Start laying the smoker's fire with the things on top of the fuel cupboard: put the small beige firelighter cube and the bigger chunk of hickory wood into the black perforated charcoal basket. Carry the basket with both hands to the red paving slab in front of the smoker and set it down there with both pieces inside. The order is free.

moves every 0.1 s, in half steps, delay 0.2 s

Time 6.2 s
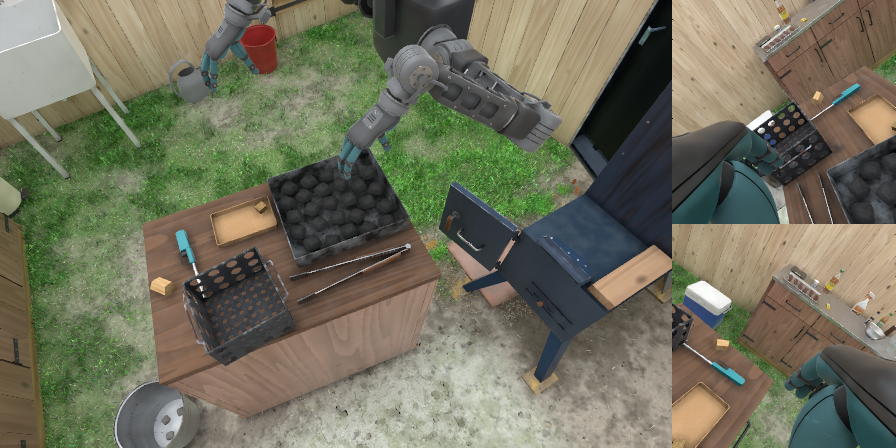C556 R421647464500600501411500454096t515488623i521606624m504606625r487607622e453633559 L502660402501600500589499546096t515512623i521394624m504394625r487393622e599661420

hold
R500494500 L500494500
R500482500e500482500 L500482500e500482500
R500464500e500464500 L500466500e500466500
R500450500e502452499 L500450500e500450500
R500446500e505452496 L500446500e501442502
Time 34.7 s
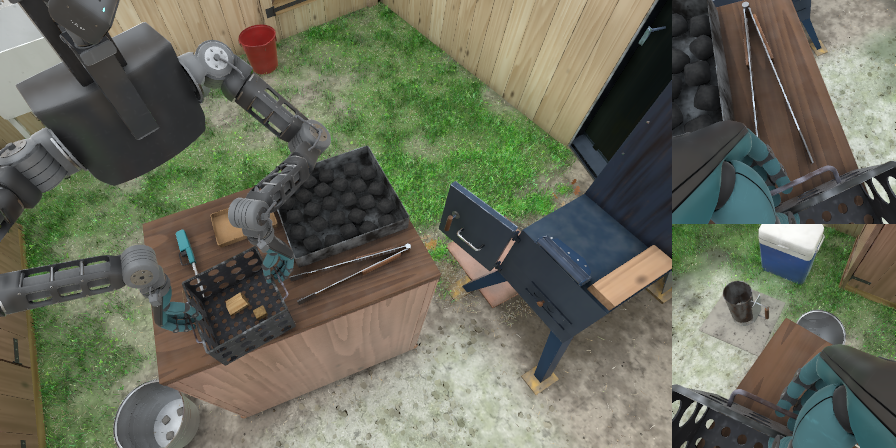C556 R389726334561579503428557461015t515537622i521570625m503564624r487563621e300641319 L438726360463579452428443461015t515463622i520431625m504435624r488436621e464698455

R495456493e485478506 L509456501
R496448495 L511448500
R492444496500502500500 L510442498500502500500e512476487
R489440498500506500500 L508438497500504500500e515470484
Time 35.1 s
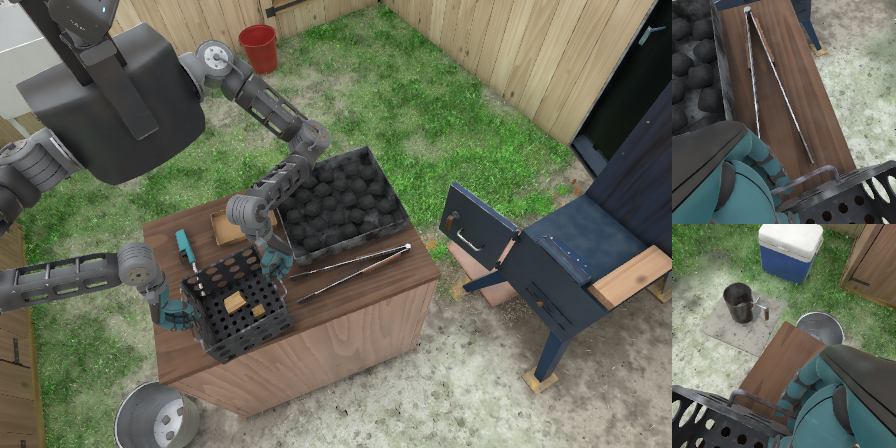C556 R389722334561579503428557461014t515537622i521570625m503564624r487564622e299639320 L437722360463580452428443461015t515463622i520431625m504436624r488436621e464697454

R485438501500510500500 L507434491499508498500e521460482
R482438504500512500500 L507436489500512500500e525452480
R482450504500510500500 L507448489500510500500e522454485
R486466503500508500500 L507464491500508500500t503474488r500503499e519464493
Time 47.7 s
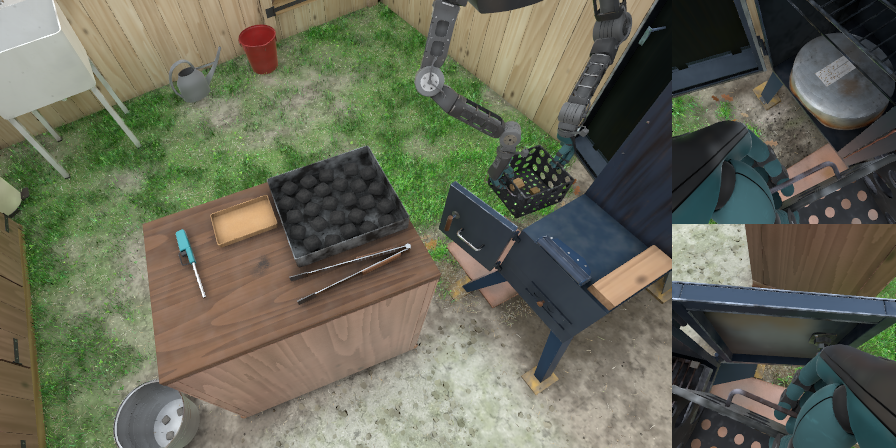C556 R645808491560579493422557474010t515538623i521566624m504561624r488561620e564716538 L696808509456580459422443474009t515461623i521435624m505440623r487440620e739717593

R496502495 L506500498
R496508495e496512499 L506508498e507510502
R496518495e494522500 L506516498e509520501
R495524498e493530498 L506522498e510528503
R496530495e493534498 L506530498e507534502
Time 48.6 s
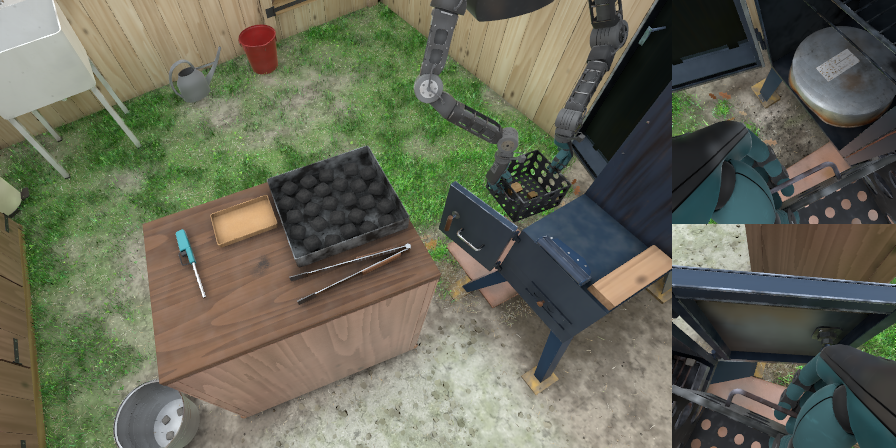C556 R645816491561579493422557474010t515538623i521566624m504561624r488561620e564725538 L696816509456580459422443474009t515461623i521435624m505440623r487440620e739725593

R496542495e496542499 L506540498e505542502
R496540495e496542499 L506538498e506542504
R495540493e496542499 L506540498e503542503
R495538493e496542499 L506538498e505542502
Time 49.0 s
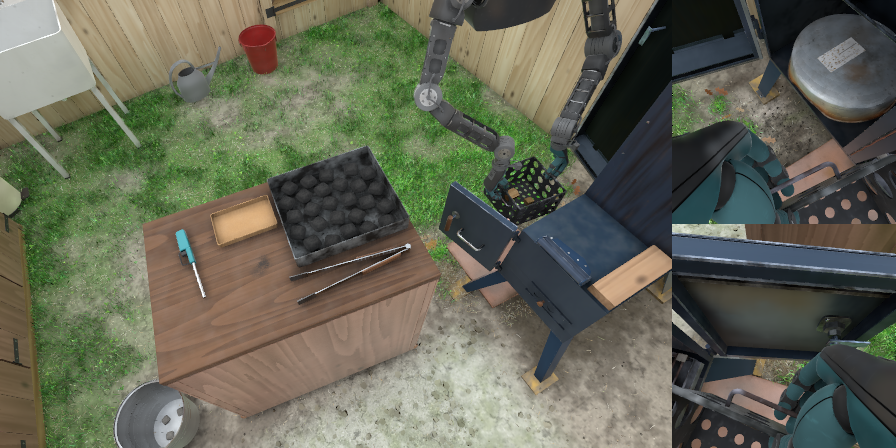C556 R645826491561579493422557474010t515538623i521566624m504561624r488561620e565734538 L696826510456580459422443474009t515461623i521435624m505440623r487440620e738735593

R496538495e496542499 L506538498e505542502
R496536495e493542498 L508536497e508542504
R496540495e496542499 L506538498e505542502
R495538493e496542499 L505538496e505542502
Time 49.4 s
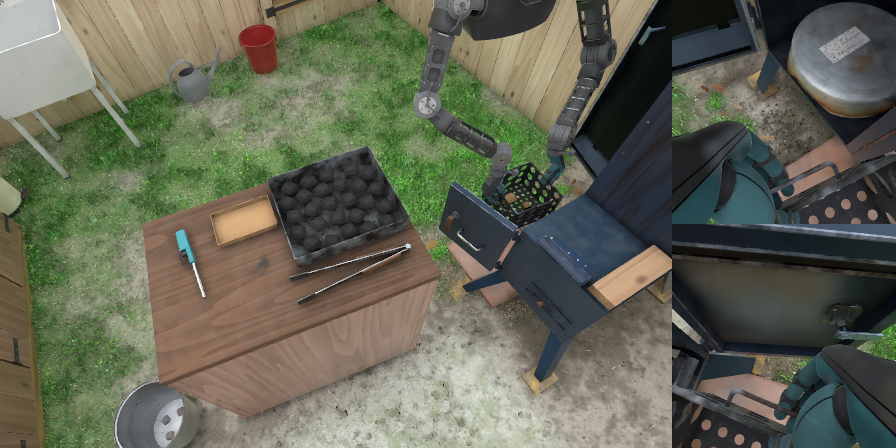C556 R645835491561579493422557474010t515538623i521566624m504561624r488561620e565743538 L696835510456580459422443474009t515461623i521435624m505440623r487440620e738744593

R495538493e496542499 L505538496e505542502
R495540493e496542499 L505538496e505542502
R496540495e496542499 L506538498e506542504
R496538495e495542498 L506538498e506542504
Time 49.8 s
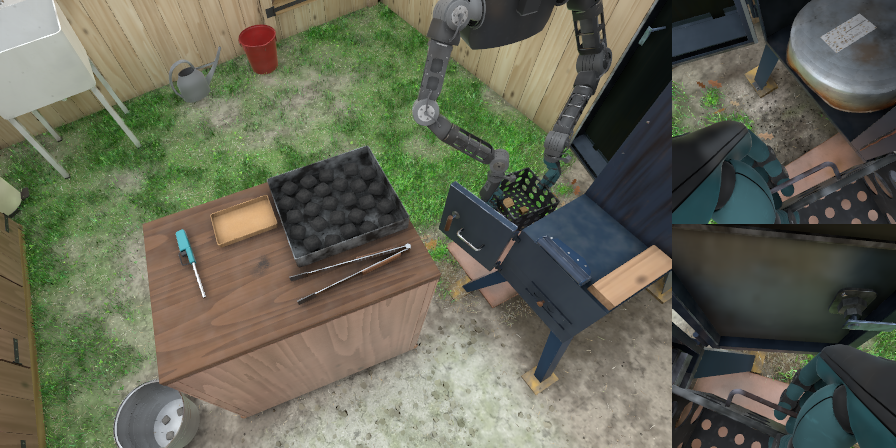C556 R645844491560579493422557473010t515538623i521566624m504561624r488561620e565752538 L696844509456580459422443474009t515461623i521435624m505440623r487440620e738753593

R494540496e496542499 L506540498e506542504
R496540495e496542499 L506540498e505542502
R496540495e496542499 L506538498e505542502
R496536495e495542498 L508536497e508542504
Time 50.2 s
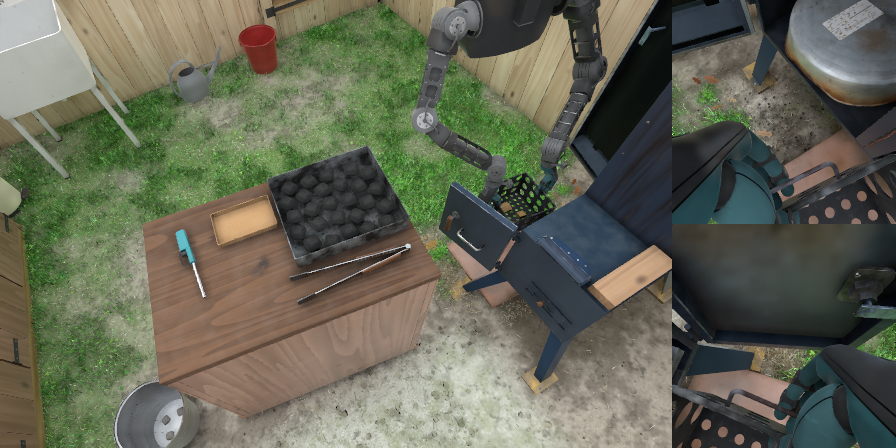C556 R645853491561579493422557473010t515538623i521566624m504561624r488561620e565761538 L696853510456580459422443474009t515461623i521435624m505440623r487440620e738762593

R495540493e496542499 L508538497e505542502
R495540493e496542499 L505538496e505542502
R495540493500502500500e496542499 L505540496e505542502
R494536496e493542498 L506538498e506542504
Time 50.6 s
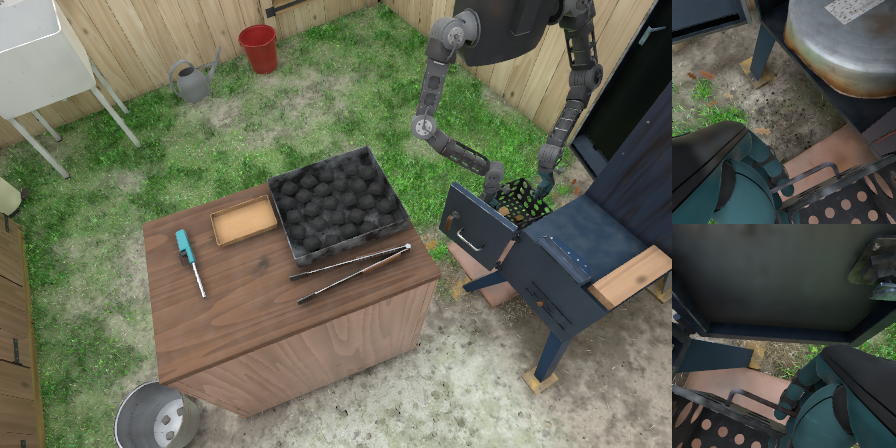C556 R645863491561579493422557474010t515538623i521566624m504561624r488561620e565772538 L696863510456580459422443474009t515461623i521435624m505440623r487440620e738773593

R496538495e494542500 L506538498e506542504
R496540495e496542499 L506538498e506542504
R495540493e496542499 L506538498e505542502
R495540493e496542499 L506538498t502477490m500508496e505542502
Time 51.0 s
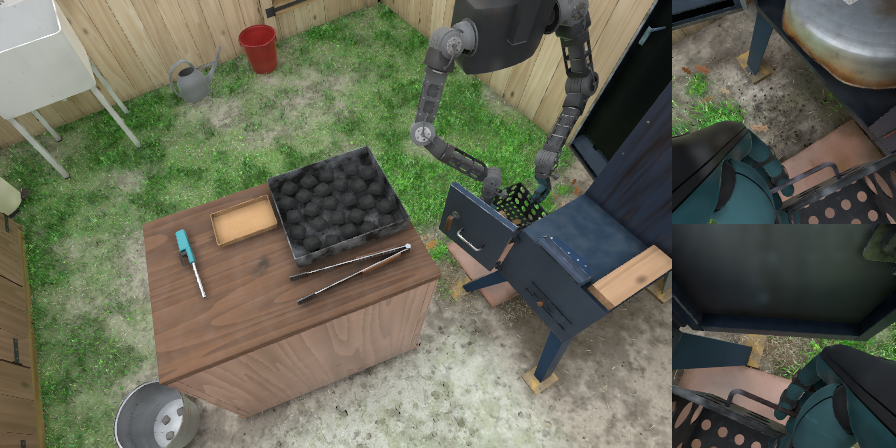C556 R645871491560579493422557474010t515538623i521566624m504561624r488561620e565778538 L696871509456580459422443474009t515461623i521435624m505440623r487440620e738779593

R495540493e496542499 L505540496e505542502
R496540495e494542500 L507540495e505542502
R496540495e493542498 L506538498e506542504
R496540495e494542500 L506538498e506542504
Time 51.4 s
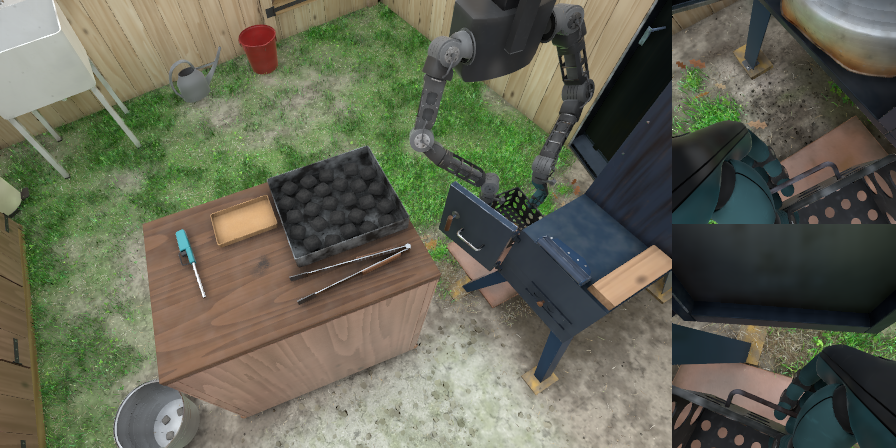C556 R645880491560579493422557474010t515538623i521566624m504561624r488561620e565787538 L696880510456580459422443474009t515461623i521435624m504440623r487440620e738788593

R495538493e494542500 L506538498e506542504
R495536493e493542498 L505534496e508542504
R495530493e489540498 L505530496e510540505
R495524493e489534498 L505522496e512534504
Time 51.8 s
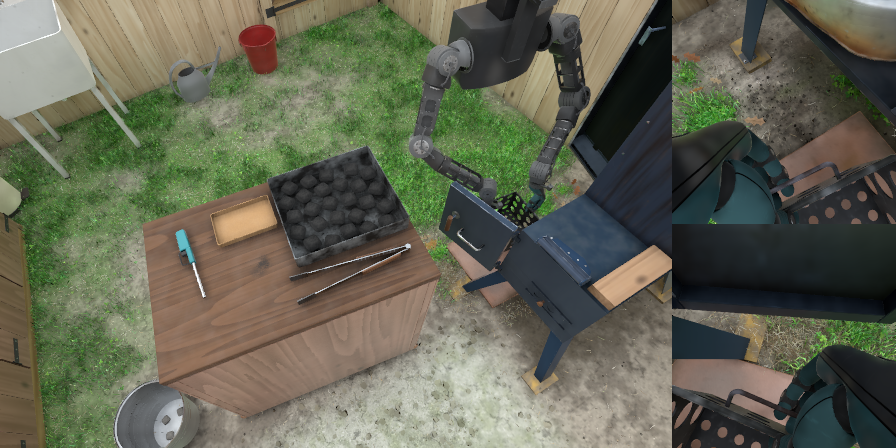C556 R645889491560579493422557474010t515538623i521566624m504561624r488561620e565797538 L696889510456580459422443474009t515461623i521435624m504440623r487440620e738797593

R496516495e491524499 L506514498e510522503
R496508495e494512500 L508506497e506512504
Le504502505
L506498498
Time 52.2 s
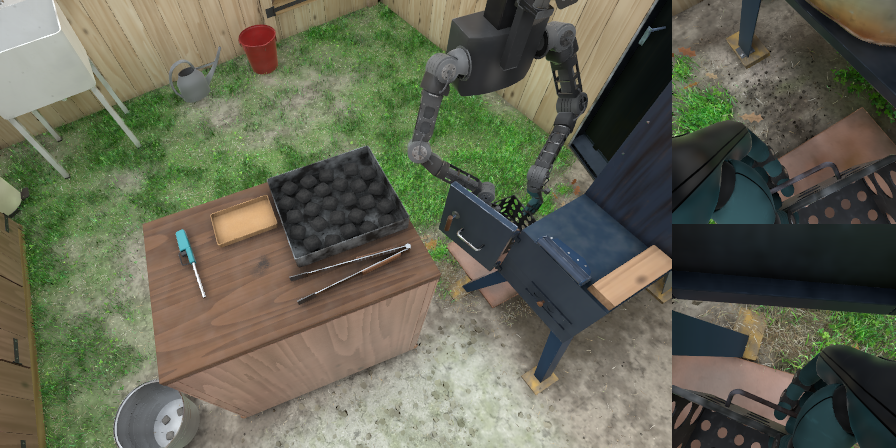C556 R645895491560579493422557474010t515538623i521566624m504561624r488561620e564804538 L696895510456580459422443474009t515461623i521435624m504440623r487440620e739805593

hold
hold
hold
R499514492500500500500 L508512497498498501500
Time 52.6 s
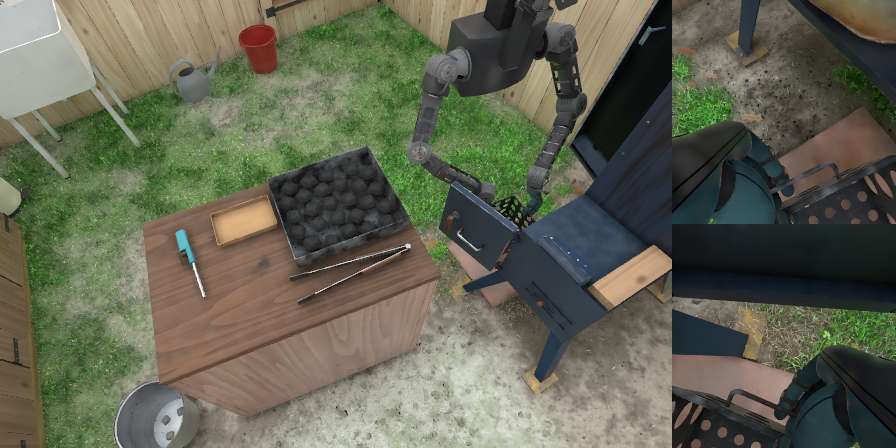C556 R645896491560579493422557474010t515538623i521566624m504561624r488561620e564804538 L696896509456580459422443474009t515461623i521435624m504440623r487440620e739805593

R502534487500498500500 L509534497498496501500
R504562482500494500500 L510562498498494501500t503477490i499519493r501502500
R507582478499492498500e558504485 L512582498500492500500
R507596478499494498500e577502483 L510596498500492500500
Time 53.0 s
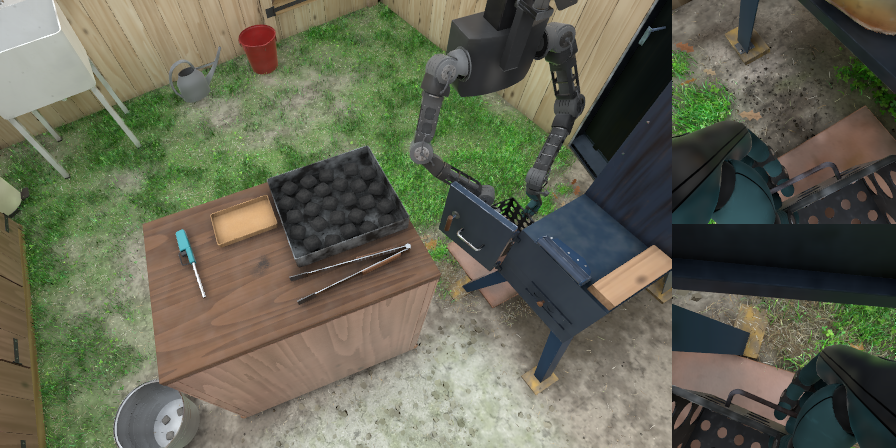C556 R646901490560580494422557473010t515538623i521566624m504561624r488561620e566805538 L697901509456580459422443473009t515461623i521435624m504440622r487440620e737806593

R506596481500496500500e594500483 L510594498498492501500
R502580487e593498492 L508580499
R498558490500498500500e582494498 L506560500
R495536491500500500500 L506538498
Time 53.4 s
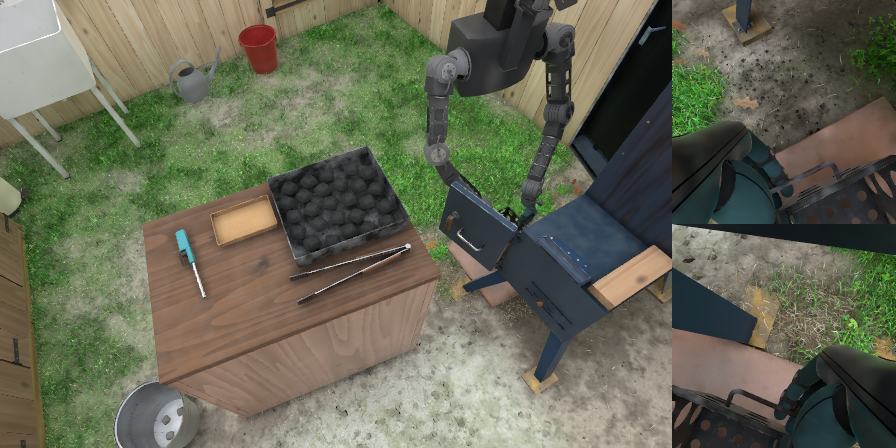C556 R648920488561579497424557469010t515538623i521566624m504561624r488561620e582806536 L698920509458580456424443469009t515461623i520435624m504440622r488440620e725809588

R495522491 L504522499
R495514491 L506514498
R495512493 L506512500
hold
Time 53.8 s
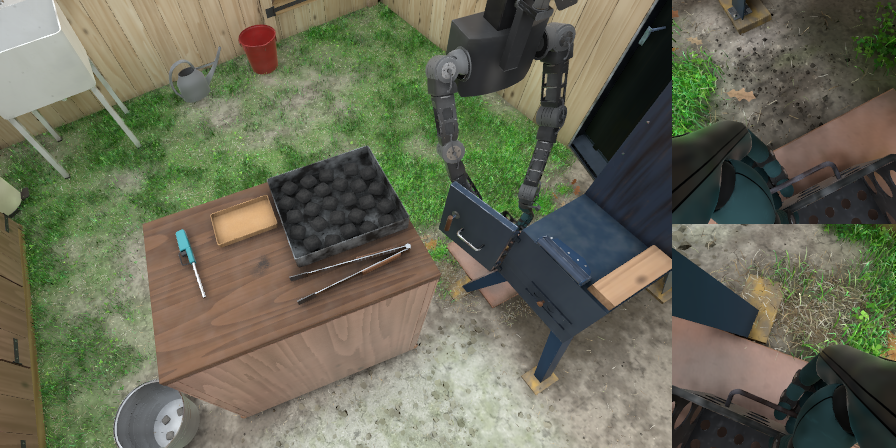C556 R648928487561579497424557469010t515538623i521566624m504561624r488561620e597805537 L698928509458580456424443469009t515461623i520435624m504440622r488440620e716809582

hold
L506498498
hold
hold
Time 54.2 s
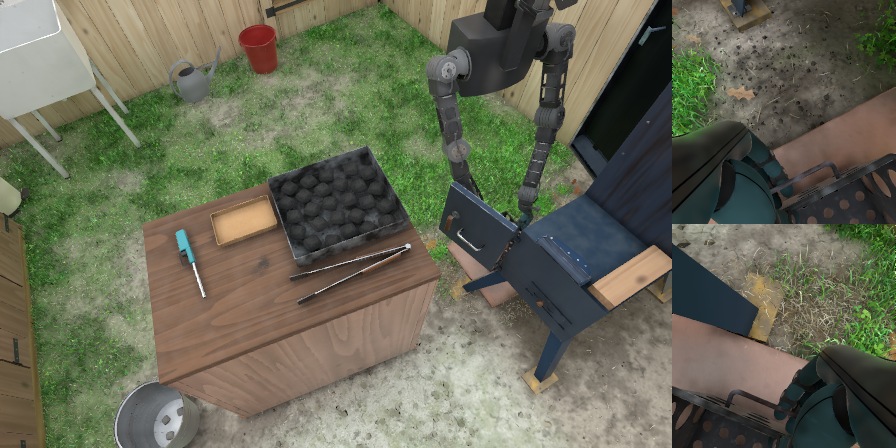C556 R648929487561579497424557469010t516538623i521566624m504561624r488561620e602805538 L698929509459580456424443469009t516461623i520435624m504440622r488440620e713809580

Rt504519493i500486495m500497499 Lt501482493i500514495m500506497
R493498494t501506498i500495499m500499500r500499500 Lt500494498i500505499m500502499r500501500
R491498493t500499500i500501500m500501500r500501500 L508496499t500501500i500499500m500499500r500499500
Rt500497500i499503500m500503500r500503500 Lt500503500i500497500m500497500r500497500
R491496493t500496500i500504500m500506500r500505500 L511496500t500504500i500496500m500494500r500495500
R493494492t500479500i500518500m500517500r500517501 L511494500500500500500t500522501i500482501m500485502r500484501
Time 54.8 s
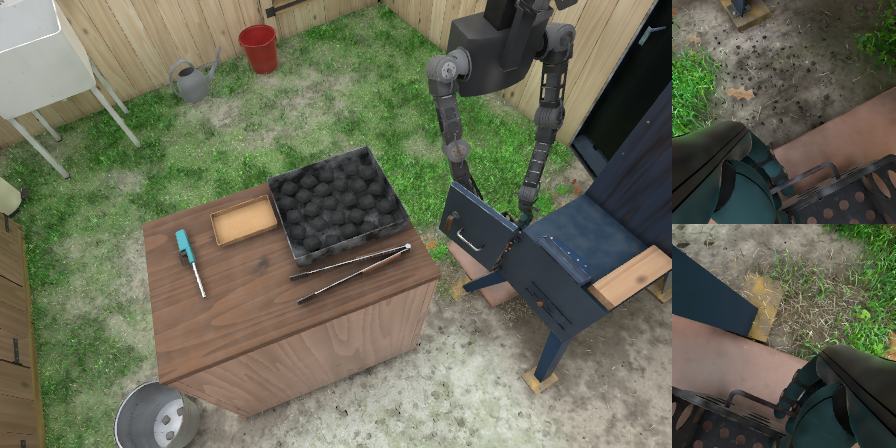C556 R648929487561579497424557469013t515536623i521568625m504561624r488561620e602805538 L698929509458580456424443469011t515463623i520433624m504440622r488440620e713809580

R491496493t501470500i500527500m500526500r500526500 L511494500t500532500i500473500m500476502r500475501
R492494495t501472499i500518500m500522500r500520500 L509492501t500528499i501481500m500476501r500481501
R497480497t500489500i500503500m500510500r500510500 L504478501t500511500i501497500m500487501r500488500
R498462501t499500500i500493500m500500501r500501500 L501462502t499500500i500506500m500498500r500497500
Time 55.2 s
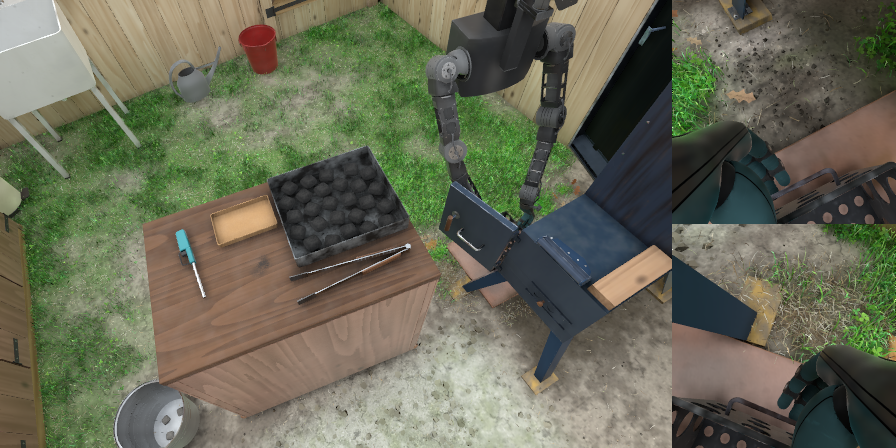C556 R646928486561579497424557469061t515511624i521590625m504583625r488583621e598805537 L700928509458580456424443469059t515489625i520410625m504419625r488419622e716809582

R498440501t499504501 L498442501t500497501e562496530
R497426503m500498500r500499500 L496426501t500498500m500503500e566494535
R495412510 L490412508i500501500e557498551
R493410522 L483410517e538504563
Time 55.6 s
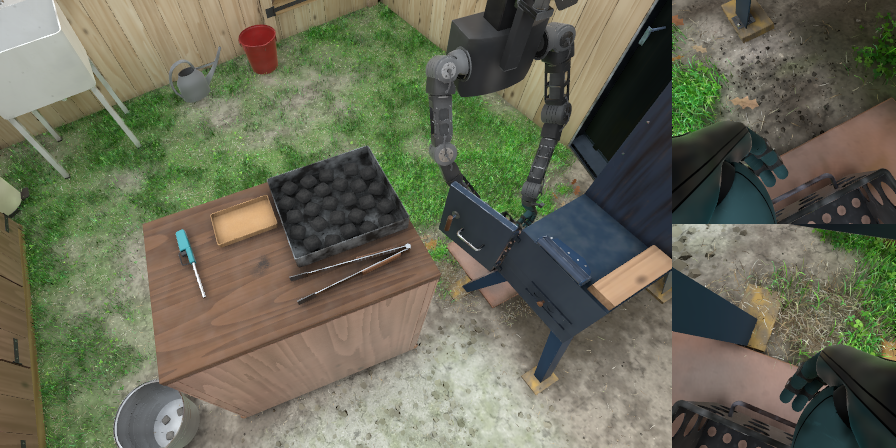C556 R645921486561580497424557469066t515506624i521587625m504587626r488587621e586805533 L700921510459580456424443469066t515494624i521413625m504412625r488413622e724809587

R492424524 L480426522e518506555
R492446520 L485446516e509504537
R497472510 L492472507
hold
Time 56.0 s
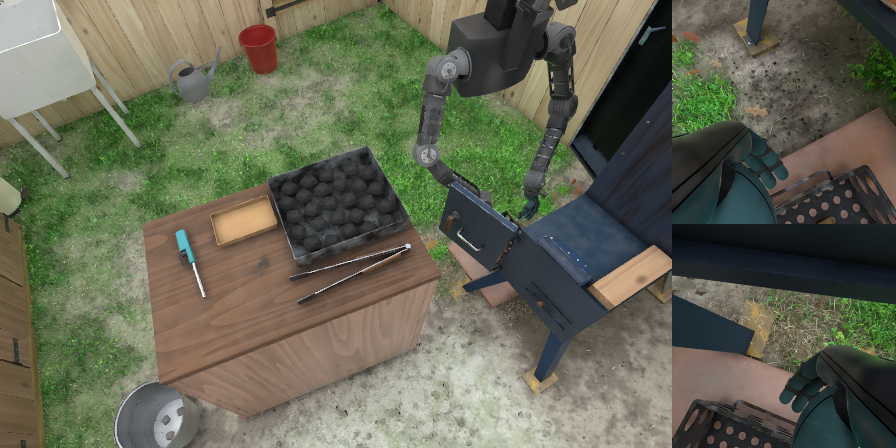C556 R644903490560580497424557469064t515507625i521586625m504586625r488587621e566800530 L697903513458580456424443469064t515493624i521414625m504414625r488413622e733810599

hold
R502500499 L502500499
hold
hold
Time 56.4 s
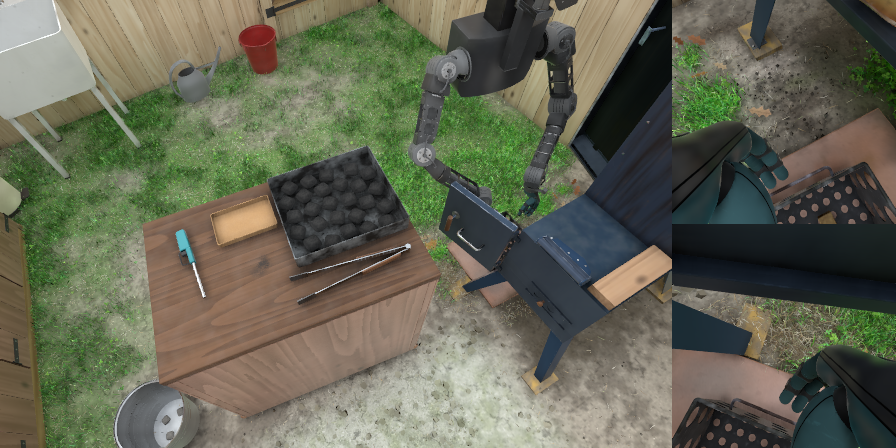C556 R644901490561579497424557469064t515507625i521586625m504586625r488587621e565799529 L697900513458580456424443469064t515493624i521414625m504414625r488413622e733810600

hold
hold
hold
hold
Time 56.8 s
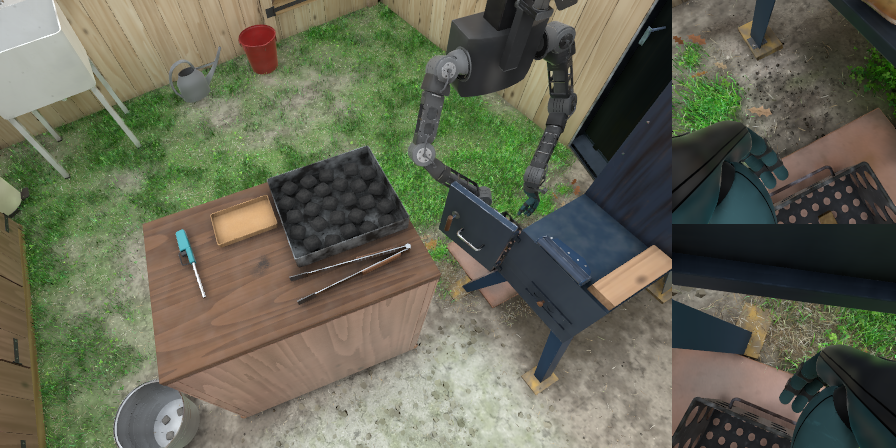C556 R643901491561579497424557469064t515507625i521586625m504586625r488587621e565799529 L696900514458580456424443469064t515493624i521414625m504414625r488413622e733810600

hold
hold
hold
hold
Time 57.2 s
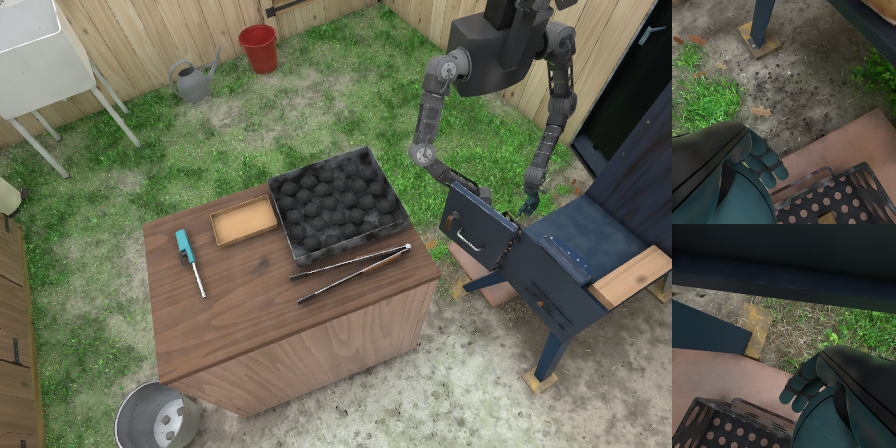C556 R644901491561579497424557469064t515507625i521586625m504586625r488587621e565799529 L697900514458580456424443469064t515493624i521414625m504414625r488413622e733810600

hold
hold
hold
hold
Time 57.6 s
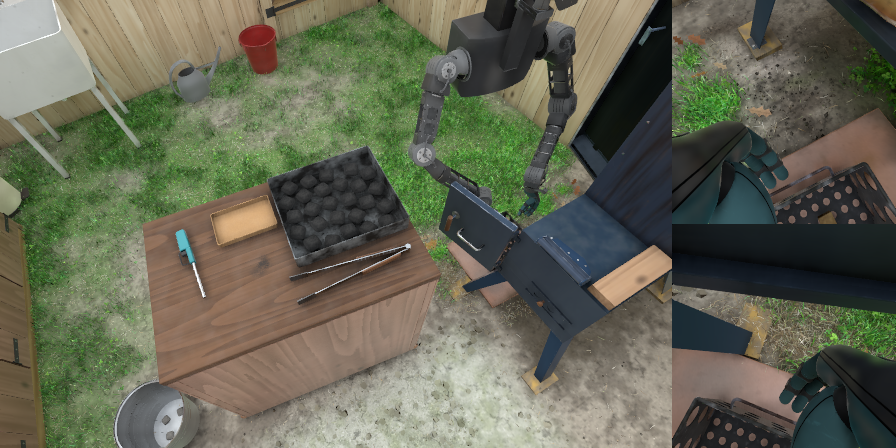C556 R644901490561579497424557469064t515507625i521586625m504586625r488587621e565799529 L697900513458580456424443469064t515493624i521414625m504414625r488413622e733810600

done
